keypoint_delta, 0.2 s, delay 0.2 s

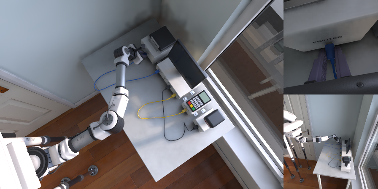R 7 1131 489, 51 80 32, 54 -1 -84, 16. Base. Camera 1182, 0 98 21, 100 0 0

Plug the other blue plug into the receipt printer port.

R503501502506498496499499508 B500500500
